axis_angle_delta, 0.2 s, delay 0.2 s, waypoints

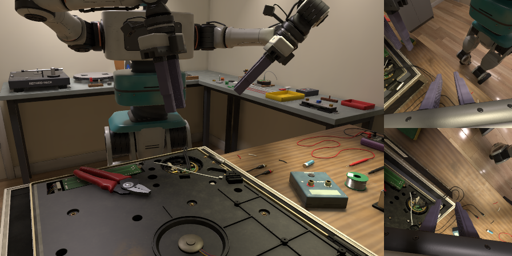R 525 -30 232, 15 15 -98, -70 71 0, 36. L 469 173 254, -31 -56 -77, -88 48 0, 30. Base. Camera 1166 -208 401, -89 31 -32, 32 95 1

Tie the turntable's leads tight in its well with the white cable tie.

right position: 0.0 0.1 0.1; rotation: -0.84 -0.54 0.09 0.1
left position: -0.1 0.1 0.0; rotation: -0.63 -0.61 0.48 0.1
base: 4.7 -0.1 -1.9
